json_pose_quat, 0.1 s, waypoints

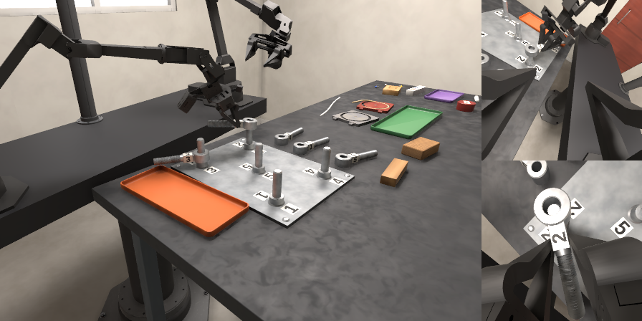R 368 82 81, 28 32 -91, 77 -64 1, 19. L 307 295 215, -5 -88 -47, -98 -5 20, 66. Camera 878 -654 394, -50 75 -43, 83 55 -1
{"right": {"position": [0.368, 0.082, 0.081], "rotation": [0.088, -0.884, -0.414, -0.199], "gripper": 0.019}, "left": {"position": [0.307, 0.295, 0.215], "rotation": [0.411, 0.656, -0.553, 0.309], "gripper": 0.066}}

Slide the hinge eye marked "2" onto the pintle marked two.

{"right": {"position": [0.368, 0.082, 0.079], "rotation": [0.087, -0.884, -0.414, -0.197], "gripper": 0.009}, "left": {"rotation": [0.411, 0.656, -0.552, 0.310]}}
